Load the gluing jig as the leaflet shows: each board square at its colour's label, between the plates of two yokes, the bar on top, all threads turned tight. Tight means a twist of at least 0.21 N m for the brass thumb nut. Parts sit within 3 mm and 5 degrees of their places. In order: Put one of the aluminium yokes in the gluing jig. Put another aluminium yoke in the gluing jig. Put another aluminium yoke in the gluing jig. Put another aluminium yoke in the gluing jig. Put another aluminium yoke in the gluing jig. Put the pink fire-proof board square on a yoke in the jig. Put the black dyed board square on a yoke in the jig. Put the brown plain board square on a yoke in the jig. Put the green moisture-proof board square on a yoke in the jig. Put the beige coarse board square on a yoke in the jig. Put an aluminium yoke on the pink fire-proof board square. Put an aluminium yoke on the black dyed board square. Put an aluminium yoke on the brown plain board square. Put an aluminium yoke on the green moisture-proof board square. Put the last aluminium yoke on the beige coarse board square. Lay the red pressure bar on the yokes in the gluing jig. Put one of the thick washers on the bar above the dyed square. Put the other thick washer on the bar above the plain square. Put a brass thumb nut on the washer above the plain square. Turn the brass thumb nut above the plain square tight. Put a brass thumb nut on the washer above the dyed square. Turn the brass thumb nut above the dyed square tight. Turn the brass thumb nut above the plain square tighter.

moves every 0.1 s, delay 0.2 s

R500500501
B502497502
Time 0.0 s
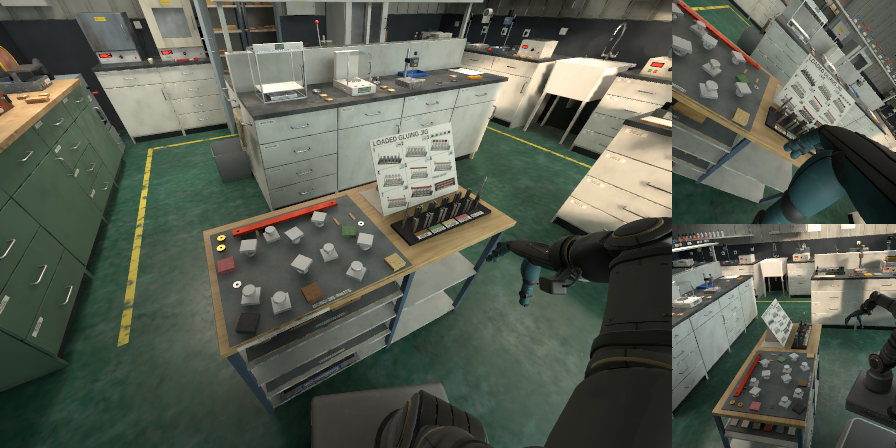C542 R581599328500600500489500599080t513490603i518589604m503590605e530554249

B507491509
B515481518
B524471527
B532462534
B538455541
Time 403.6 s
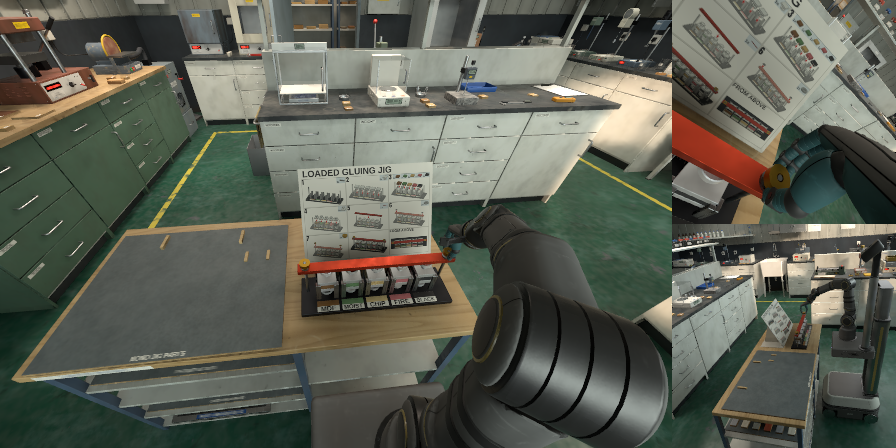C542 R577623364499600500529501596019t512523604i518556606m504555605e542549271

R500500501500551499500
R500499501500557499500
R501499501499563498500
R501499501499568498500
R501499501499570498500
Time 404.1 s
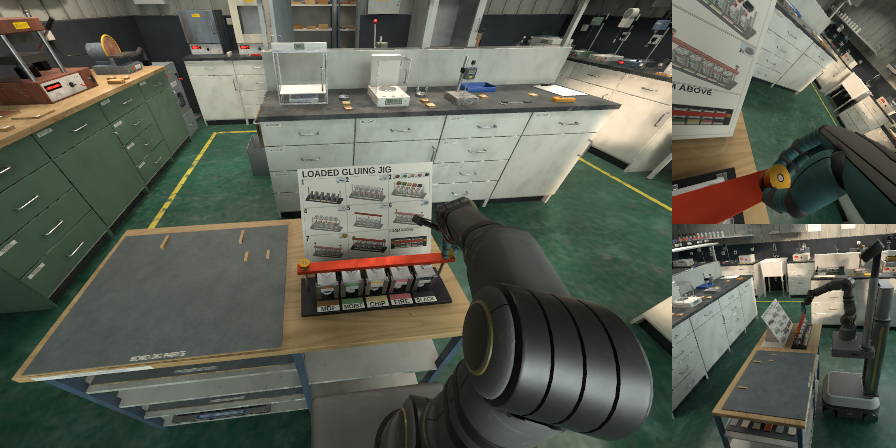C542 R574624360498600500586501552019t512523604i517556606m503554605e538551272

R501499501499571499500
R500499501499571499500t504516495m500497499
R500499501499572499500
R500499501498572499500
R500499500498571500500
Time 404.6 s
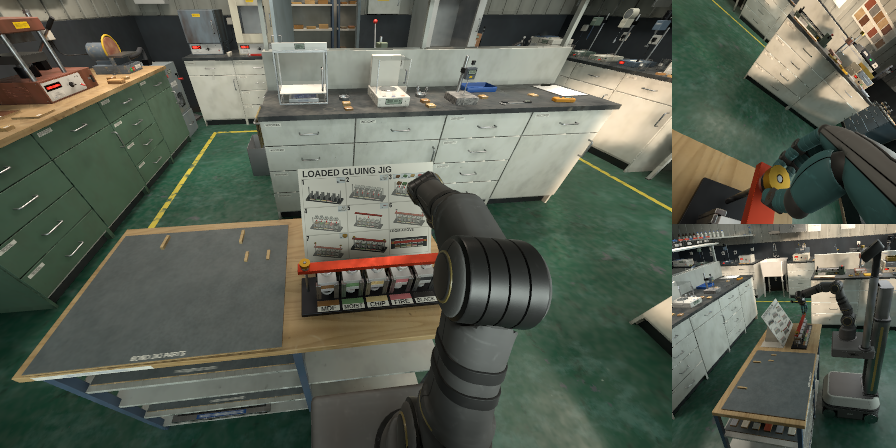C542 R574624360500600501590501456019t512523604i517555606m503554605e539558293

R500499500499555500500
R501499500499533500500
hold
Ri500486496
Rt505516496i500487496
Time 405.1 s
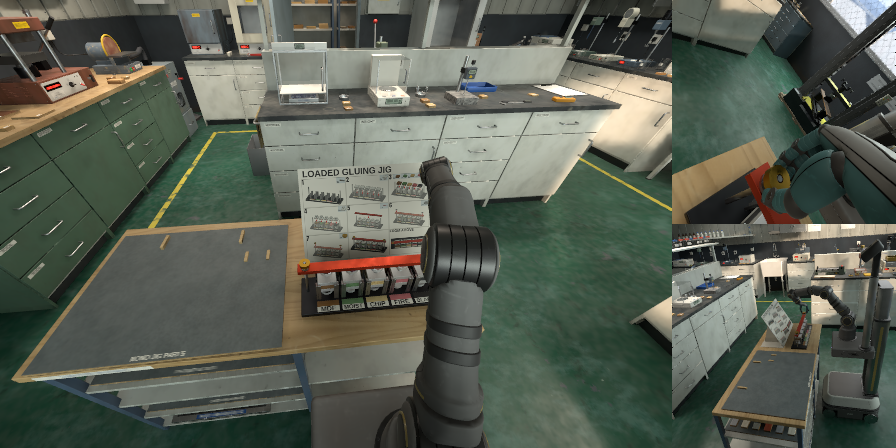C542 R577623364501600500540500409019t512523604i517555606m503554605e545566311

Rt505517495i500486496
Rt503511497i499491497m500498499
R501499500500499500500t500503500i499498500m500499500
R501499501500497500500t500499500i499501500m500501500
R501499500500494500500t500499500i500502500m500502500
R500500501499490500500t501498500i500502500m500502500
R500500500499481500500t501498500i500502500m500503500
R500500501500468500500t500497500i500503500m500503500
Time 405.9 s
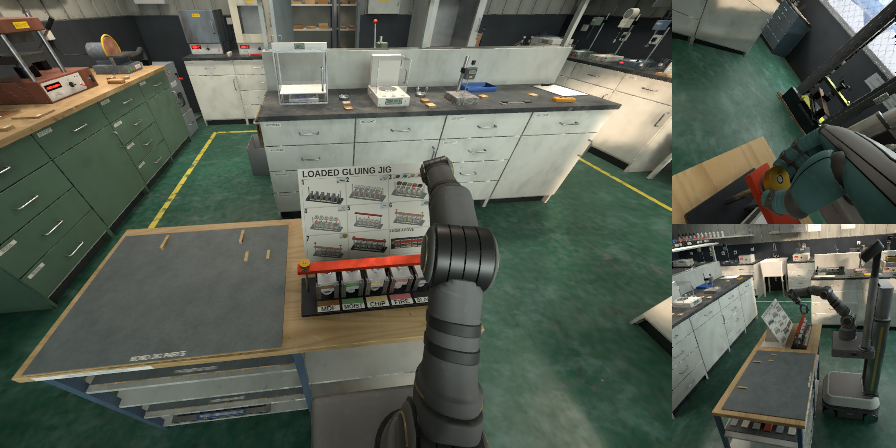C542 R577623364500600500544500410023t512520605i518557606m503556605e544566311

R500499500500451500500t500498500m500503500
R500499500500436500500t500499500
R500499500500427500500i500501499
R499499500500424500500i500500499
R499499500500423500500
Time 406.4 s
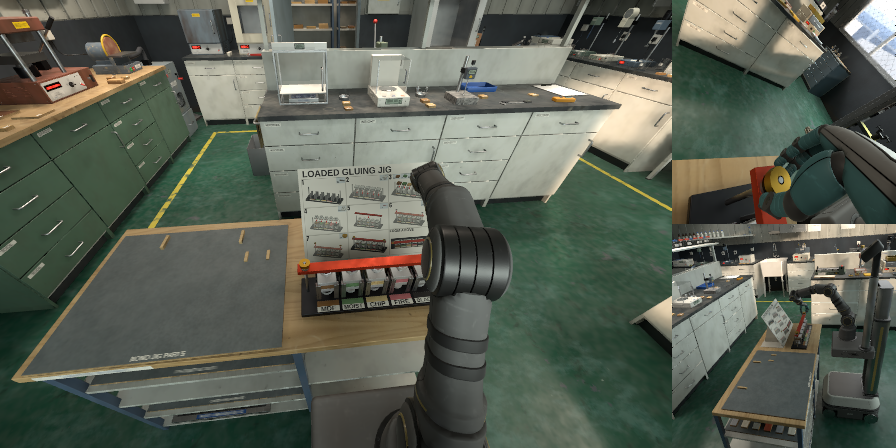C542 R577623364500600500586500449029t512518605i518561606m503559605e541556297

R499499500500425500500
R499500500500429500500
R500500500501435500500
R500500500501442500500
R501499500501448501500
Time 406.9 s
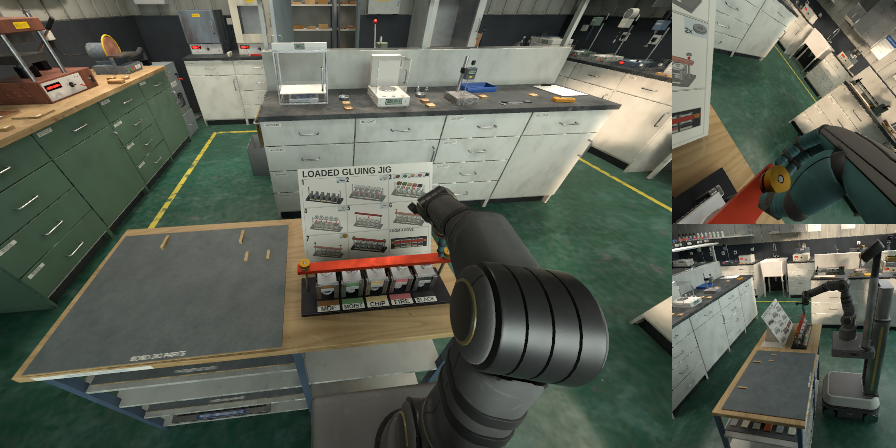C542 R574625360500600499586501551029t512518605i518560605m503560605e538551271

R502498500501452500500
R502498501501454500500
R502499501501453500500
R501499501501452500500
R501499502501448501500
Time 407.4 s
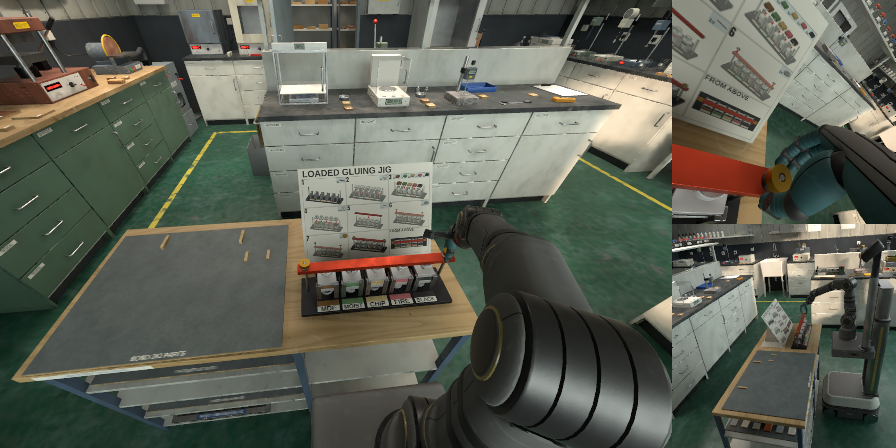C542 R574625360500600499531501595029t512518605i518560605m503560605e539551267

R501498502501440501500
R500499502501432501500
R500499501501425500500
R500500500501423501500
R501500500500422501500
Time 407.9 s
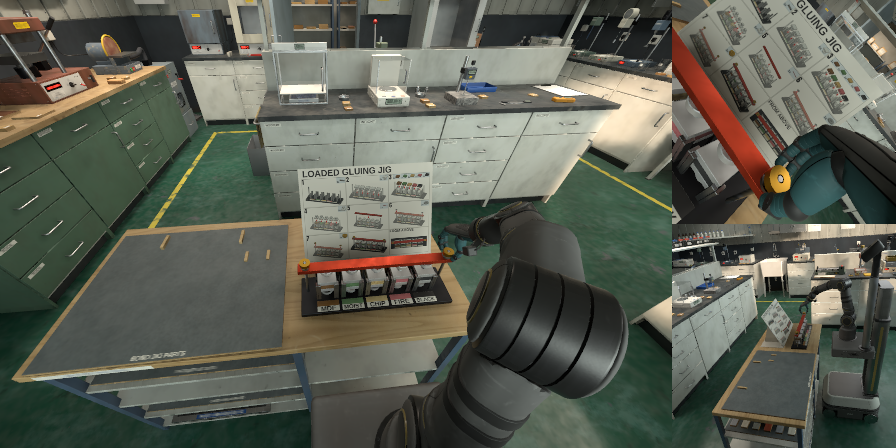C542 R574624360500600500452501588029t512518605i518560605m503560605e544554283

R501501499499422501500
R501501499499422500500
R501501499499428500500
R501501499499449500500
hold
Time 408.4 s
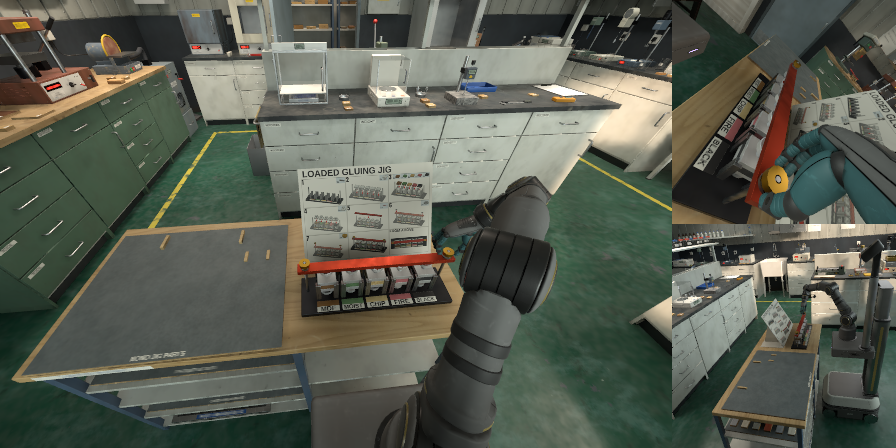C542 R577623364500600501400500497029t512518605i518560605m503560605e557566308

hold
hold
hold
R500499500499501500500t500504500i500498500m501497500
R500499500499502500500t500506500i500496500m501495500
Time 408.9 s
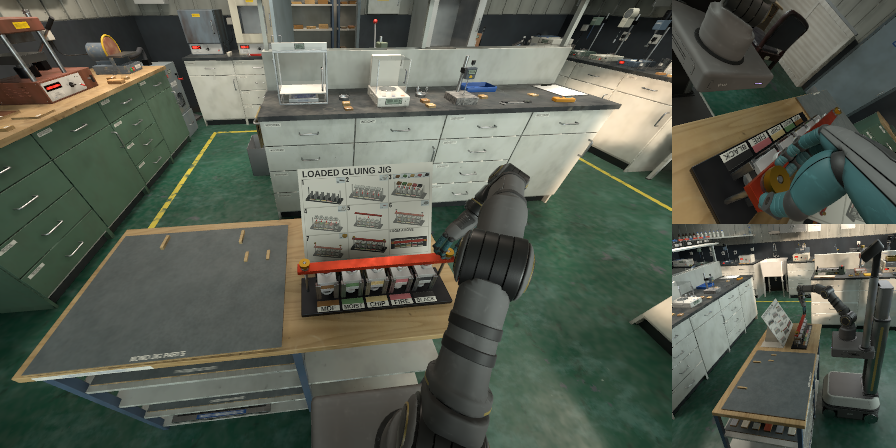C542 R577623364500600500407500464029t512518605i518560605m503560605e558570311

R500500500500505500500
R500500500500508500500t500501500i500496500m500495500
R499500500500517500500i500496500m500501500
R500500500500528500500t501503499i499500500m499500500
R500500500500546500500t501510498i500497499m500498499
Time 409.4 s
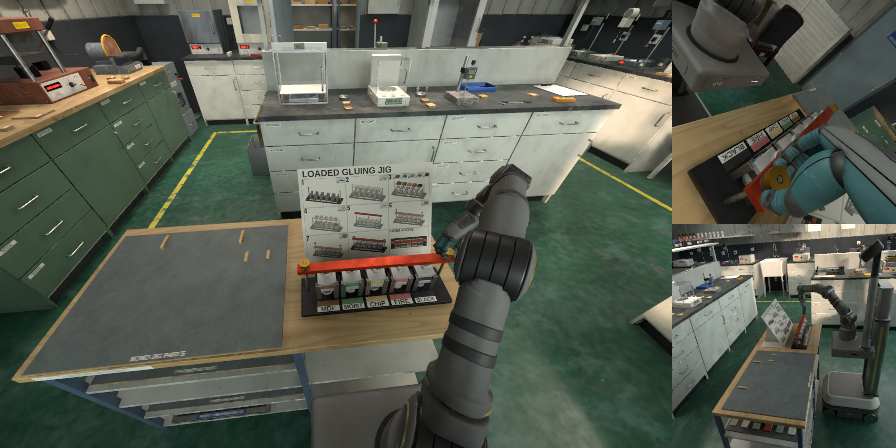C542 R577623364500600500404500472023t512520605i518556605m504555605e558569310

R500500500500561500500t502516496i500494498m500496499
R499499500500572500500t503517495i500491497m500495498
R499499500500576500500t503517495i499491497m500495498
R499499500500578500500
R499499500501577500500t504516495
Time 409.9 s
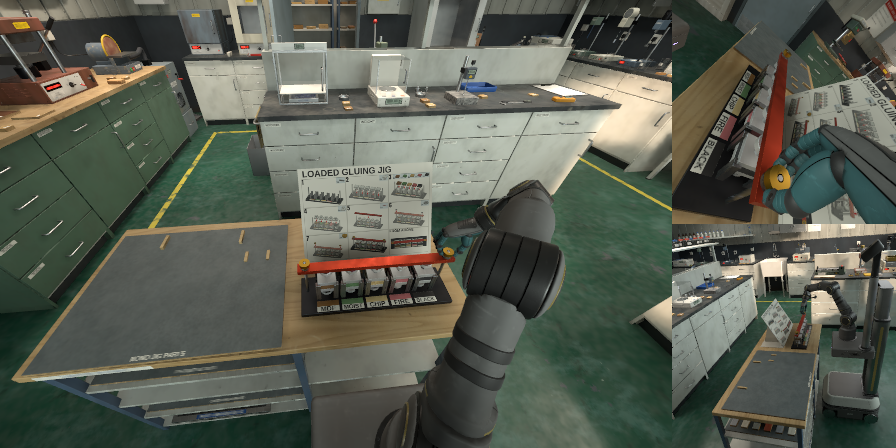C542 R577623364500600499414501551020t511523604i518556605m503555605e552557296

R499499500501573500500
R499499500501568500500
R499499500501561500500
R499499501501554500500
R499499502501549500500
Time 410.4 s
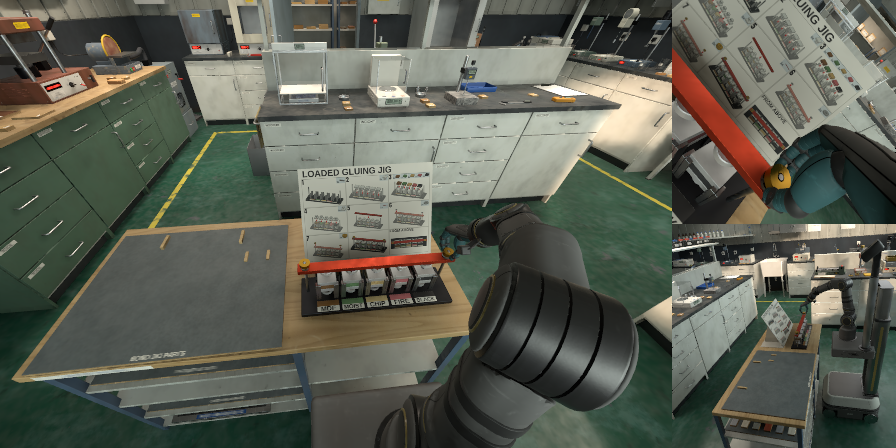C542 R574625360500600499498501600019t512524604i517557605m503555605e540551271

R499499502501546500500t502514496i500489497
R499499502500547499500
R500499502500548499500
R500499502500551498500
R501499502500559498500
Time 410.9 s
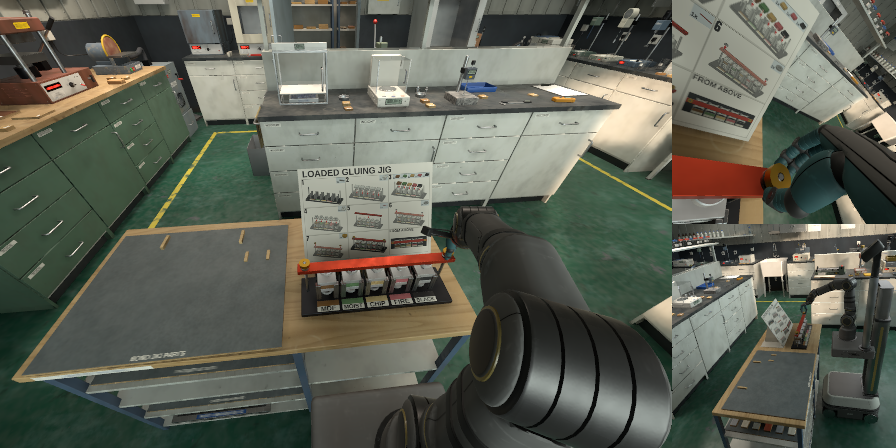C542 R574625360498600499562502579019t512524604i518557605m503555605e538551268

R501499502500567498500
R501499502500574499500
R501499501500577499500
R501499501500578499500
R501499500499578499500
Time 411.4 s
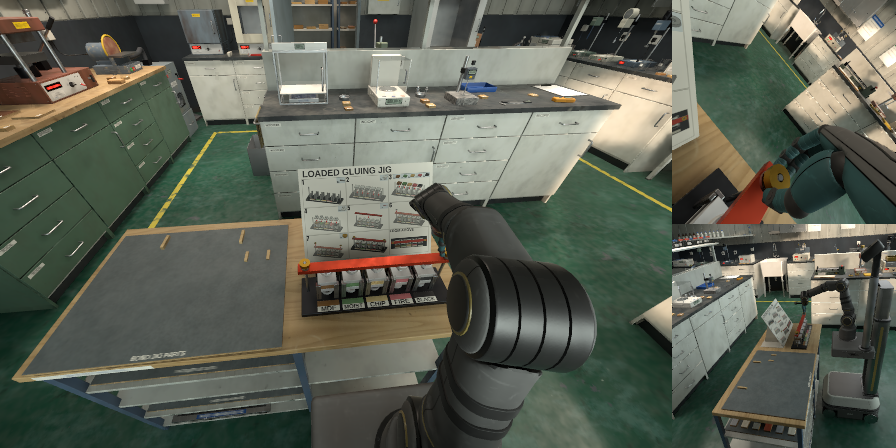C542 R574625360499600501600501498019t511523604i518556605m503555605e538554284

R501499500499578499500
R501499500498574499500
R501499500499553499500t504516495
R501499500499529500500
hold
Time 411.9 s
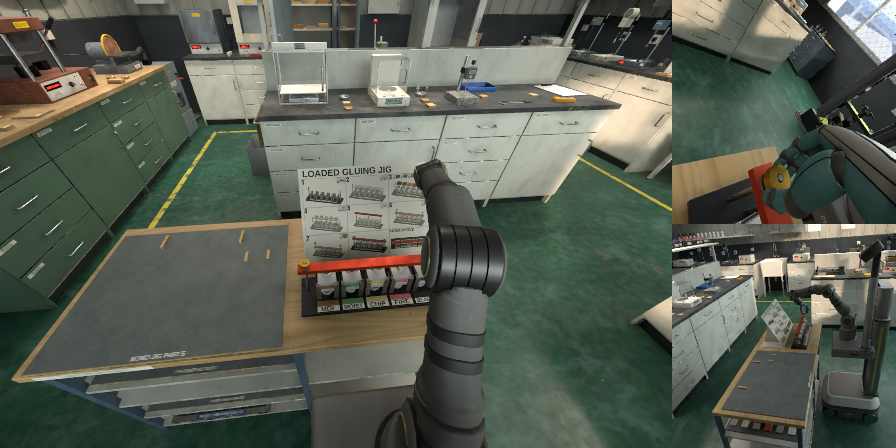C542 R577623364500600500548500412019t511523604i518556605m503555605e544565310

hold
hold
R501499500500499500500t503512497i499493498m500497499
R501499500500498500500t501504499i500498499m500499499
R501499500500495500500t500499500i500501500m500501500
R501499500500492500500t500499500i500501500m500501500
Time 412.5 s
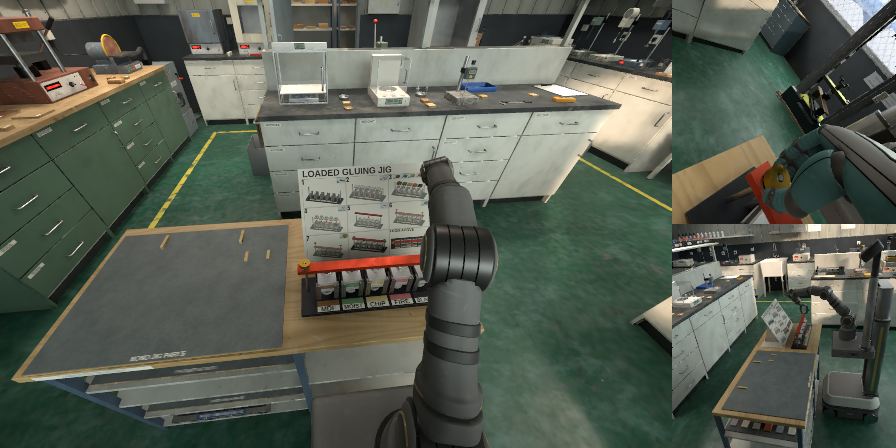C542 R577623364500600500541500409020t512523604i518556605m503555605e545566312

R500499500500483500500t500499500i500502500m500502500
R500500500500472500500t500498500i500503500m500503500
R500500500500456500500i500502500
R500500500500443500500i500499500
R500499500500434499500t501499500i500499500m500502500
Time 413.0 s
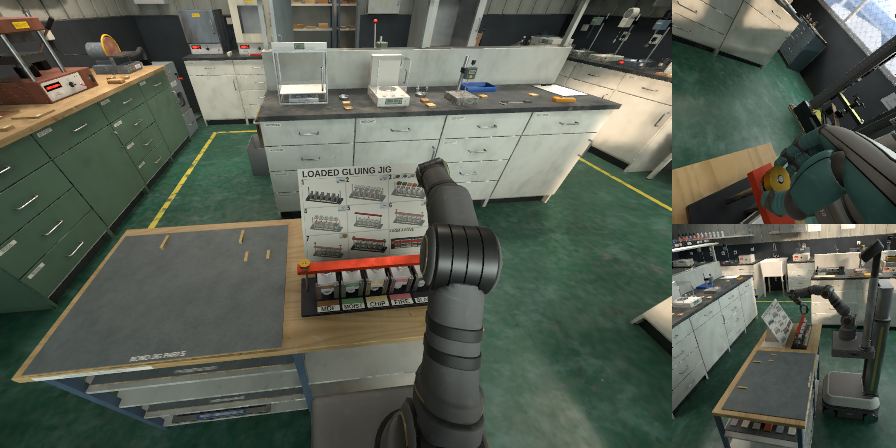C542 R577623364500600500565500424026t512520604i518560605m503558605e542562307

R499499500500431499500i500500501
R499499500500430499500i500501500
R499499500500430500500
R499499500500430500500
R499499500500431500500i500501500
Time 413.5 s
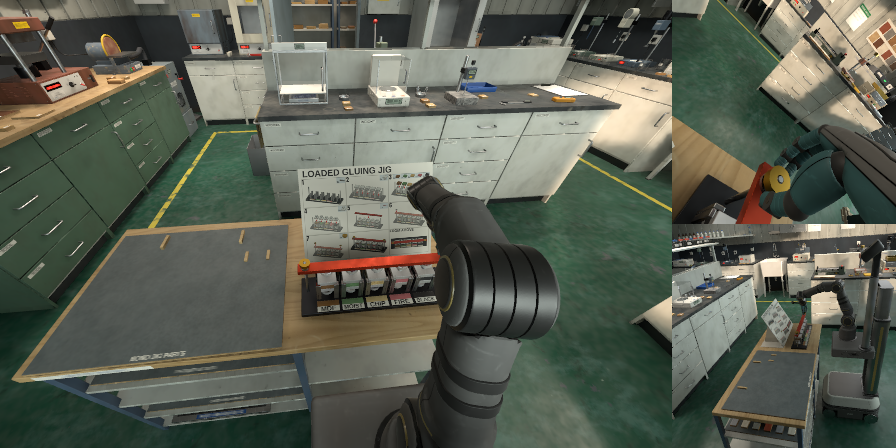C542 R577623364500600500600500510028t512519604i518559605m503560605e541551285

R500500500500437500500
R501499500501445501500
R502499500501451501500
R502499500501454501500
R502499501501454500500
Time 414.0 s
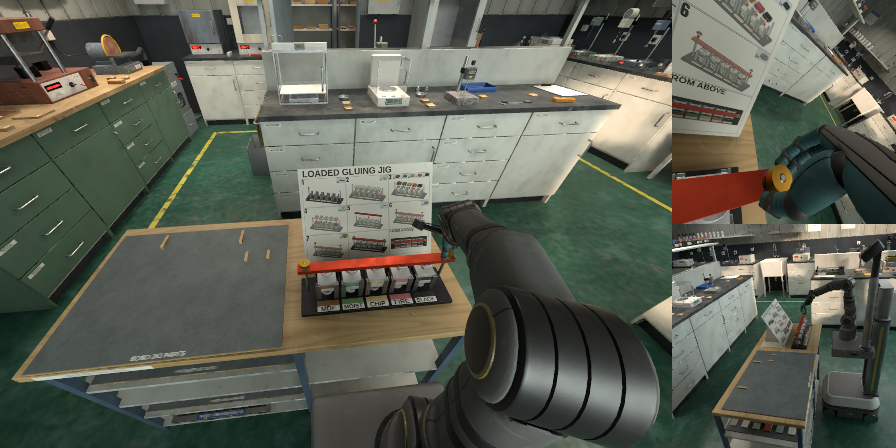C542 R573625360500600499556501583028t512519604i518560605m503560605e538551267

R502499501501454500500
R501499502501448500500
R500499501501441500500
R500498502501434501500
R500499502501431501500
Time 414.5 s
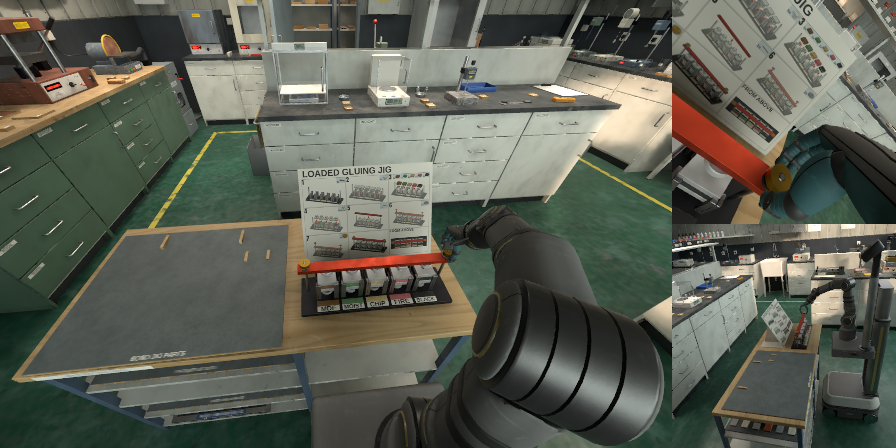C542 R574625360500600499490501600028t512519604i518560605m503560605e540551272

R501499501501429501500
R500500500500430501500
R500500499500447501500
R500501499499469501500
hold
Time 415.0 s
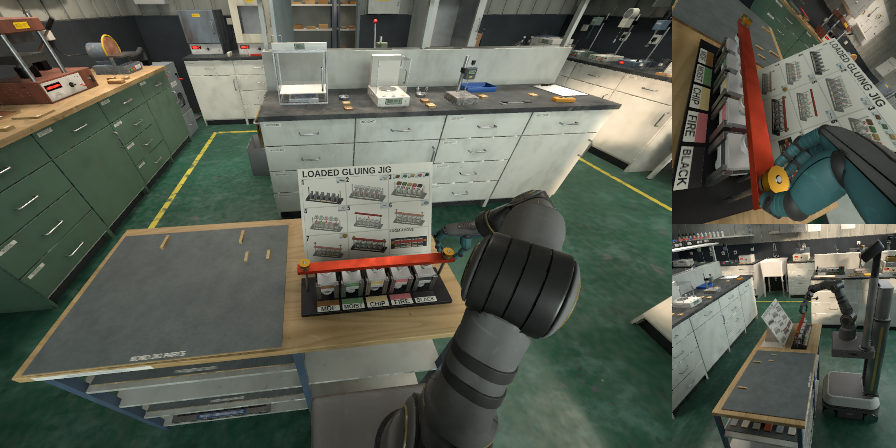C542 R574624360500600500413500550029t513519604i518560605m503560605e548559292

hold
hold
R500500500500500500500t500502500m501499500
Rt500505500i500496500m501496500
hold
R500500501t501500500m500496500
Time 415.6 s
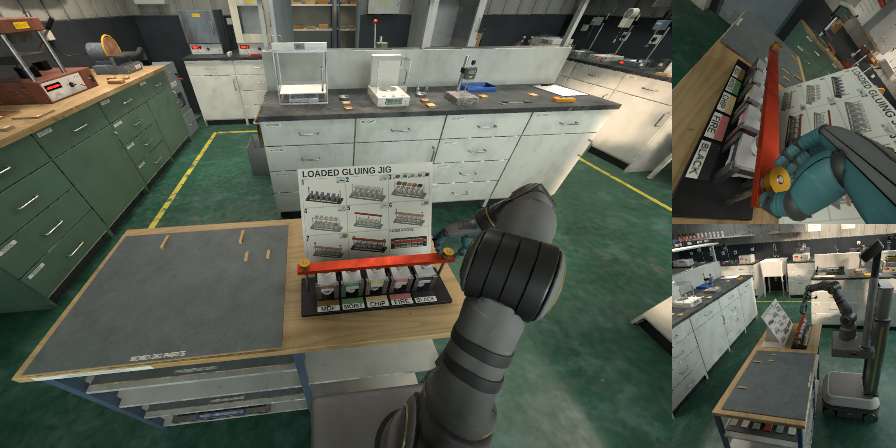C542 R574624360500600500409500540027t513520605i518560605m503559605e550560294

Rt500499500i500496501m500496501
Ri500496500m500496500
Ri500495500m499500500
Rt501510498i500496499m500498499
Rt502520495i499491497m500495498
Rt502525492i499487495m501493497
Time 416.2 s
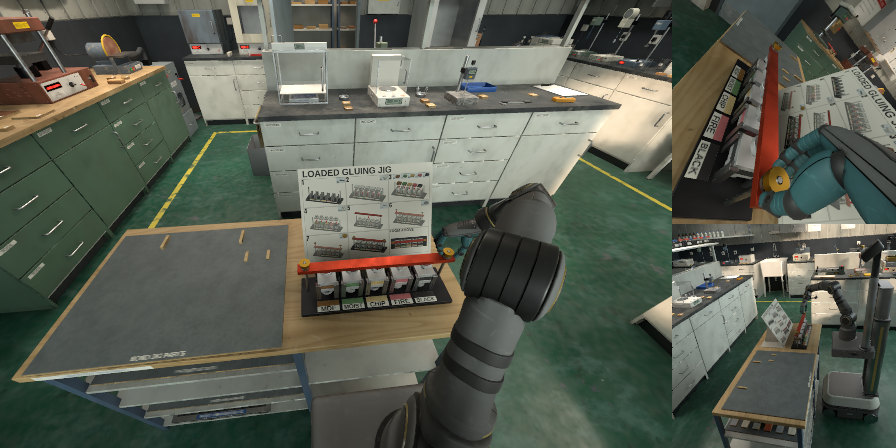C542 R574624360500600500409500540022t513520605i518555606m503555605e550560295

R500500500500502500500t501519494i499489496m500495498
R500500501500519500500
R500500501500543500500t501517495
R500499501500563500500t501518494i500488496m501494498
R500499501500571500500t501521493i499487495m501493497
R500499501500556500500t501523492i499485495m501492497
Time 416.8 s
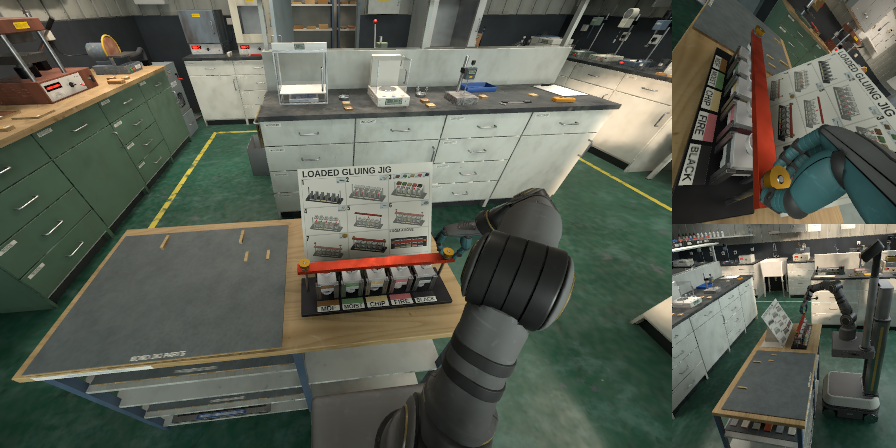C542 R574625360500600500429500570020t514522604i518555605m503554605e546556287

R501499501501533500500t502524491
Ri499485495
Rt502519494i499489496m500493497
Rt502519494
Rt502521493i499487495m500492497
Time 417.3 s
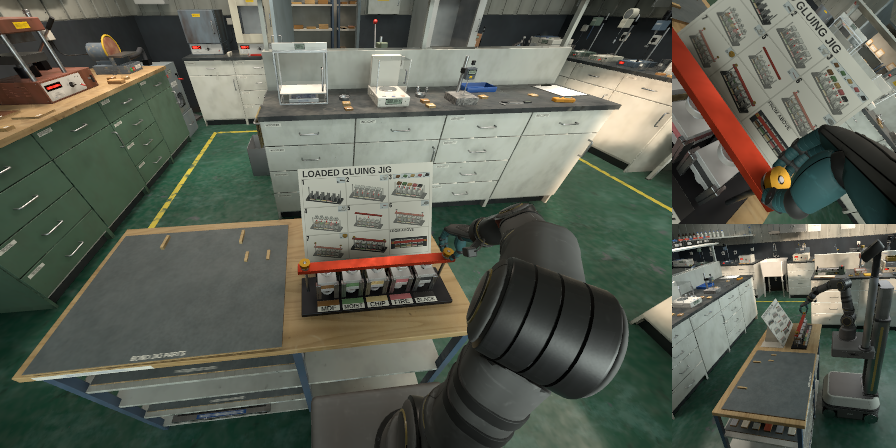C542 R574625360500600500472500596019t513523604i518554605m504555605e542552276

R501500501500507500500t503524491i499485494
R501500500499525500500
R501500500499541500500m500491497
R501500500499549500500
R501500500500549500500
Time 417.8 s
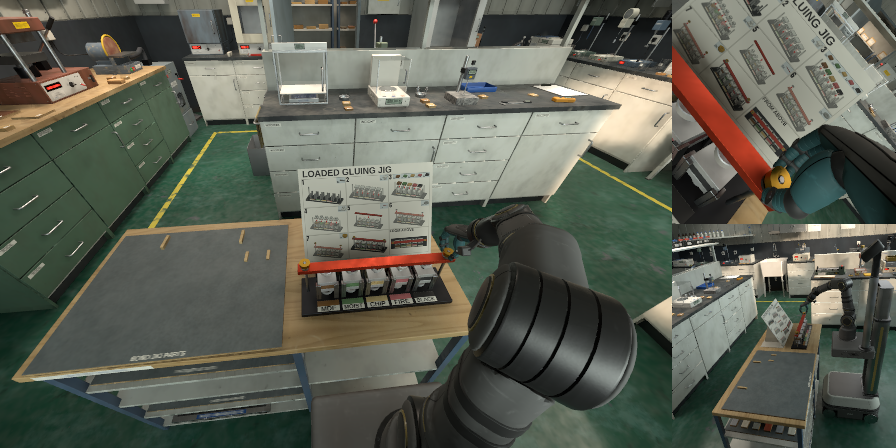C542 R574625360500600499500501600019t513523604i517555605m503555605e540551272

R501499501501538499500
R502499501501523499500
hold
hold
hold
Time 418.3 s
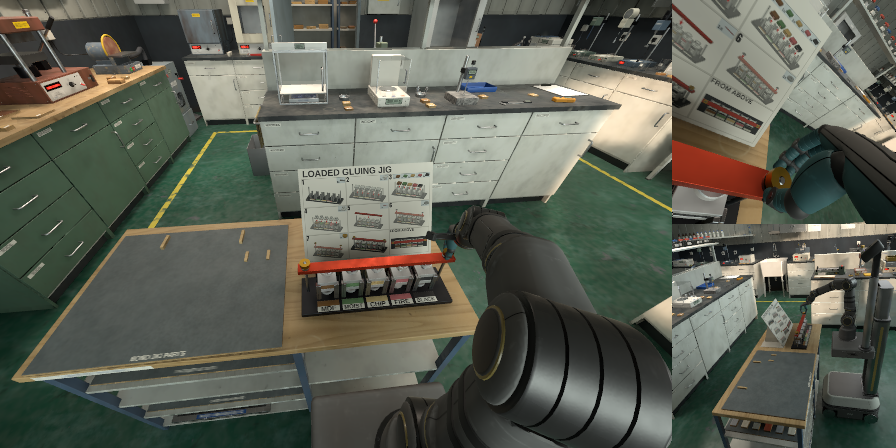C542 R576623364500600500539500592018t512523604i517554605m503555605e542549271

hold
R502500499499510500500
R502500499499519500500
R502499500500519500500
R503499499t505522492i500486495m500489495
R503499499500505500500
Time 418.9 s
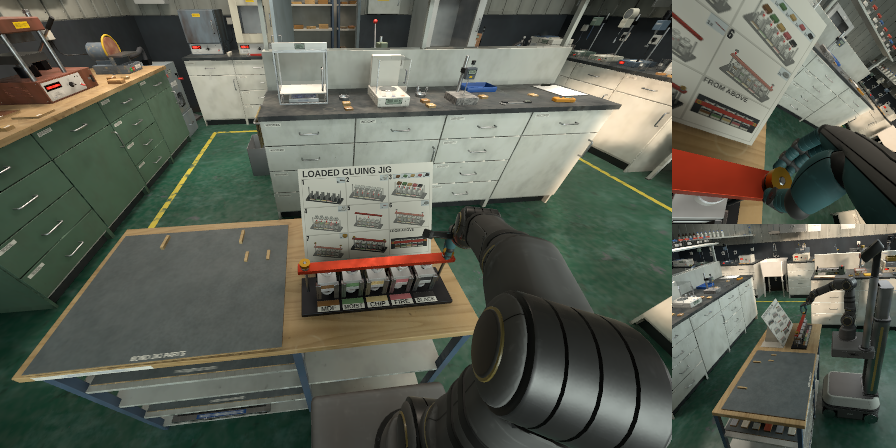C542 R576623365500600500549500587018t511524604i517554605m503556606e541549271

hold
Rt507523492
hold
R503500499499505500500
R502500499499512500500
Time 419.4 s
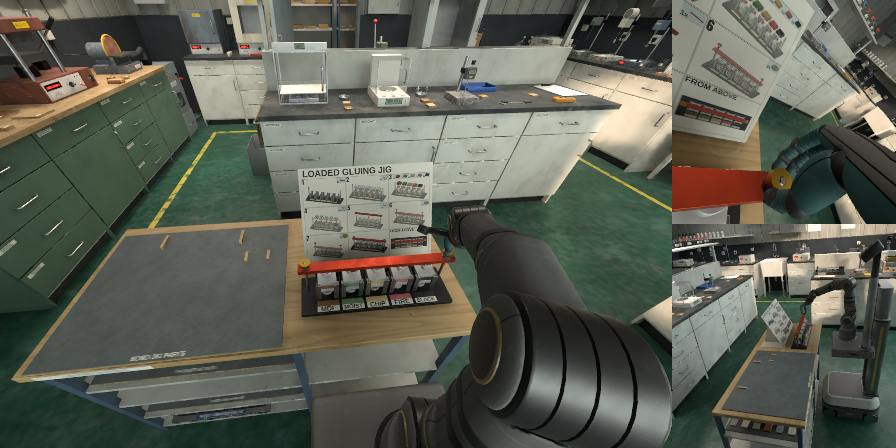C542 R576623365500600501555499583018t511524604i519553604m503556605e541549271

R502500499499515500500
R502499499499512500500
hold
hold
hold
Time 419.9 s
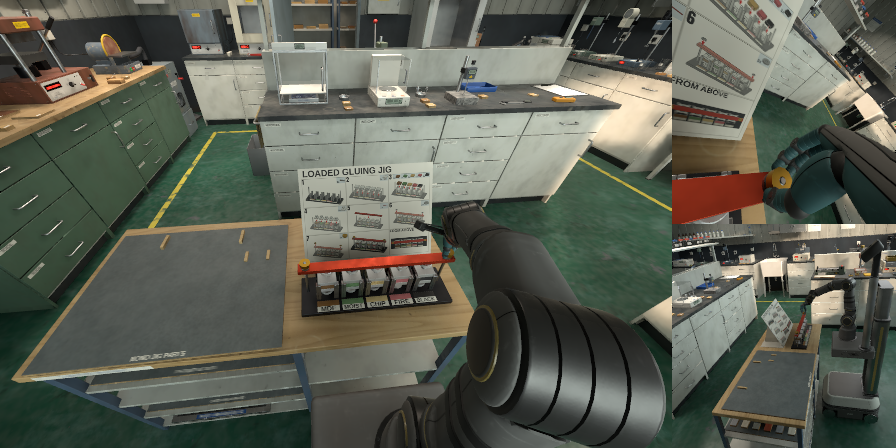C542 R576623365499600501565500576018t511524604i519553604m503556605e541549272

Rt507523491
R503500498499502499500
R503500498499509500500
R503500498499515500500
R503499499499515500500
hold
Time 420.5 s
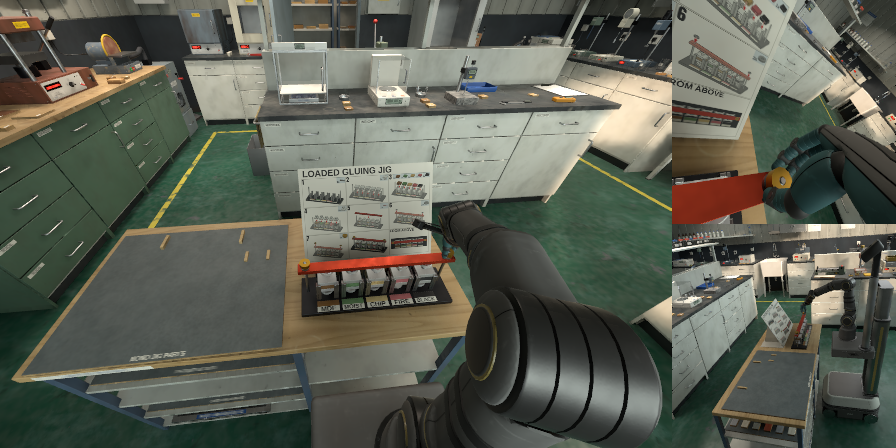C542 R576623365499600501571500571018t512524604i519552604m503556605e541549273

Rt508523492m501488495
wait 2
Rt504512497i498494498m501494498
Rt499500500i499500500m500500501
Rt500499500i500501500m500501500
Rt500499500i500502500m500502500
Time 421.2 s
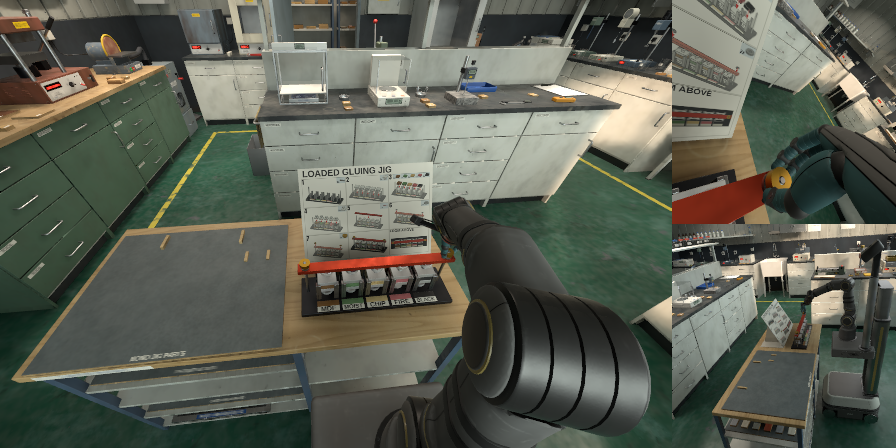C542 R576623365500600501576500565020t511522604i519553605m502556606e541549274

Rt501499499m500502499
R501500499t501498500i500502500m500503500
Rt501497500i500502500
Rt500498500i500502500
hold
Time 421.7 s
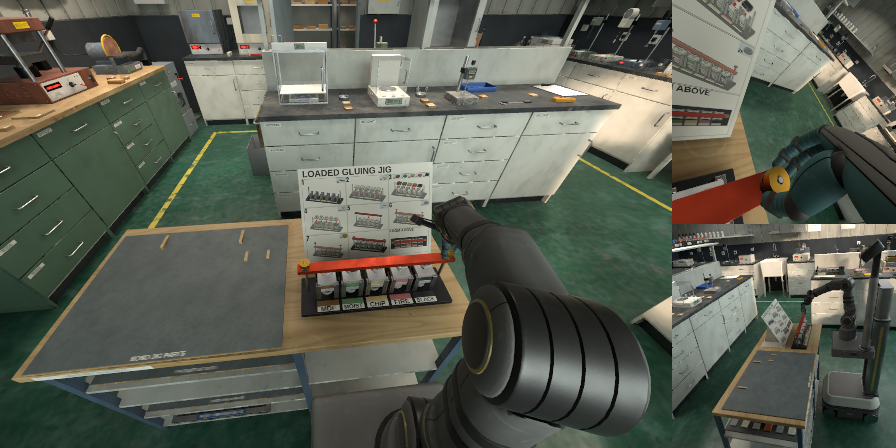C542 R574624360500600500576500565028t512519604i520558605m502560605e538551269

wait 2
R499490500t500497500i500503500m500503500
R494480500500499500500t501496500i499505500m501504500
R478475501500491500500i499505500
R460479502500481500500i498504500
R449485504500471500500
R446490505500466500500
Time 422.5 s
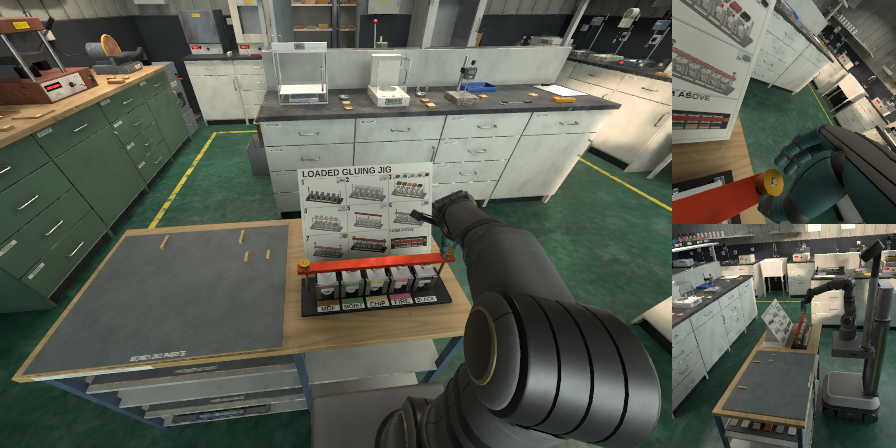C542 R570619360500600500573500568036t512515604i519563605m503564606e537550265

R450493506500463500500
R453495506500462500500
R455497506500461501500
R457498505500461501500
R458498504500460501500
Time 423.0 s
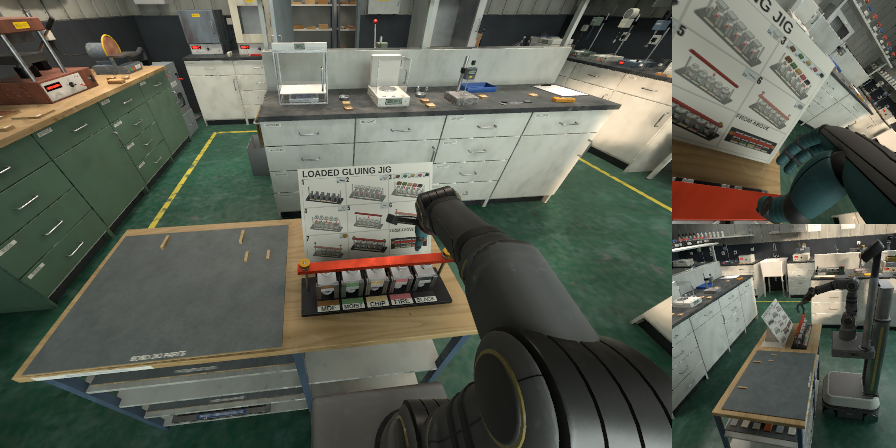C542 R549615362501600500533499594037t512514604i518564605m503564606e537550260

R460498502500460500500
R460499501500461500500
R461499499500461501500
R461499498500461501500
R461499497500461501500
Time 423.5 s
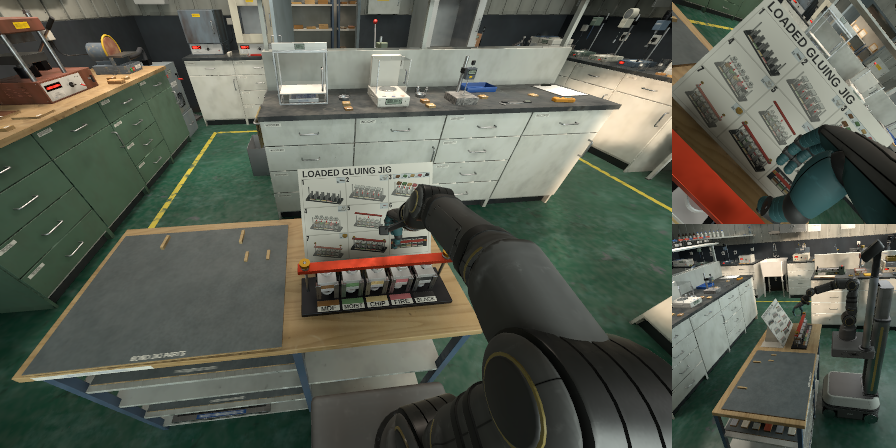C542 R530614363501600500473500596037t512514604i518564605m503564606e539550262

R461499495500461500500
R461500494500461500500
R461500492500461501500
R461501491500461501500
R460501489500461501500
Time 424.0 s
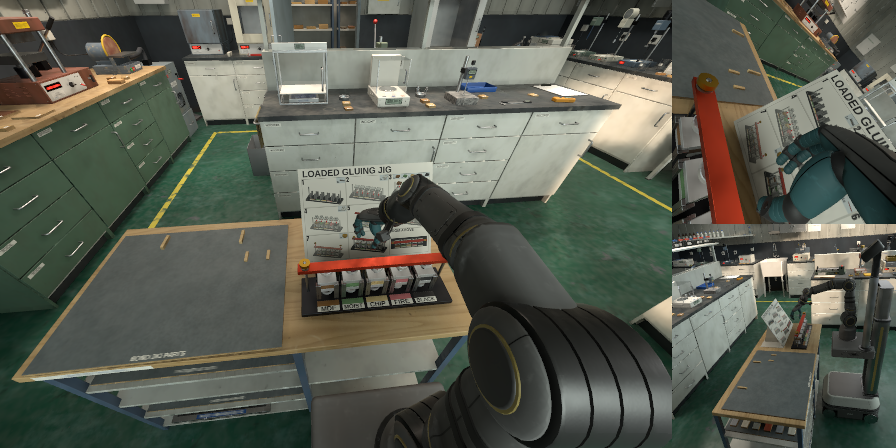C542 R516614361501600500430500571037t512514604i518564605m503564606e537551269

R458502487500461500500
R456503486500461500500
R454504485499462500500
R450506484499463500500
R449508484499466501500
